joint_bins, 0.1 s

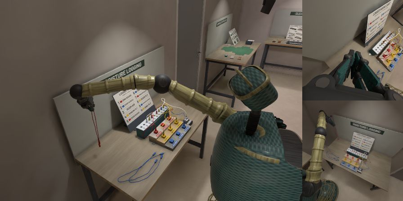R joints 121 -4 40 42 -66 -94 -79, 998 -82 470, 16 -55 -82, -96 -29 1, 3. Torso joints 732. Base. Camera 228 808 1166, 31 -80 -52, -94 -33 -5

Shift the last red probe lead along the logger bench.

125 126 126 123 126 131 124 0 128 128 128 128
